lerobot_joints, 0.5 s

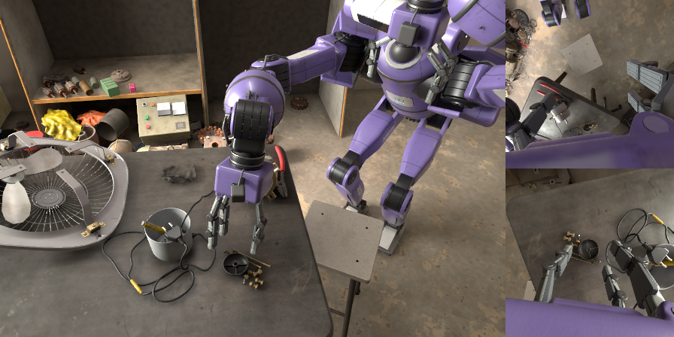R joints 139 39 -62 44 76 -88 -163, 901 -25 807, 33 10 -94, 30 -95 0, 68. L joints 168 71 -69 106 -48 115 -97, 480 92 1006, 0 0 -100, 0 100 0, 128. Torso joints 105. Camera 1259 302 1433, -58 -46 -67, -62 78 0
{"right_j1.pos": 139.1, "right_j2.pos": 39.1, "right_j3.pos": -62.1, "right_j4.pos": 44.3, "right_j5.pos": 75.8, "right_j6.pos": -88.2, "right_j7.pos": -162.7, "right_grip.pos": 53, "left_j1.pos": 168.0, "left_j2.pos": 71.2, "left_j3.pos": -68.6, "left_j4.pos": 105.5, "left_j5.pos": -47.9, "left_j6.pos": 115.4, "left_j7.pos": -97.1, "left_grip.pos": 100, "t1.pos": 105.4}

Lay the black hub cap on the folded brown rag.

{"right_j1.pos": 137.5, "right_j2.pos": 36.0, "right_j3.pos": -62.4, "right_j4.pos": 39.2, "right_j5.pos": 74.7, "right_j6.pos": -85.6, "right_j7.pos": -165.1, "right_grip.pos": 53, "left_j1.pos": 168.0, "left_j2.pos": 71.3, "left_j3.pos": -68.6, "left_j4.pos": 105.6, "left_j5.pos": -47.9, "left_j6.pos": 115.4, "left_j7.pos": -97.1, "left_grip.pos": 100, "t1.pos": 105.3}
